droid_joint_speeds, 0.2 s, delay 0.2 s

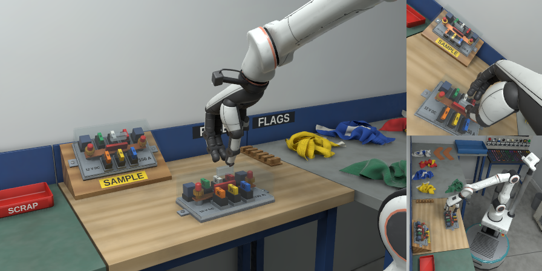R joints 52 -12 125 -11 35 -6, 378 -376 120, 0 0 -100, 60 -80 0, 21, tips 22 46 175, 33 88 177, 9 89 177, -14 57 93, -30 56 84. Torso joints 402. Base. Camera 310 536 415, 12 -96 -26, -99 -12 -2

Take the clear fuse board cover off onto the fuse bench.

[0.00, 0.01, 0.00, 0.00, -0.01, 0.00, 0.80, 0.000, 0.000, 0.000, 0.000, 0.000, 0.000, 0.000, 0.000, 0.000, 0.000, 0.000, 0.000, 0.000, 0.000, 0.000, 0.000, 0.000, 0.000, 0.00]
